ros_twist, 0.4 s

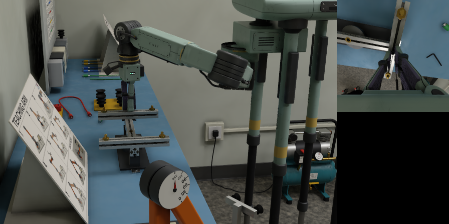R 620 77 964, 0 0 -100, 18 -98 1, 8. Base. Camera 740 1611 1452, -15 -94 -32, -99 16 1

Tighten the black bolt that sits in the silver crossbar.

twist: {linear: {x: 0.005, y: 0.011, z: 0.002}, angular: {x: 0.01, y: 0.00, z: -2.19}}
gripper: {position: 0.000}
cmd_vel: {linear: {x: 0.000, y: 0.000}, angular: {z: 0.000}}
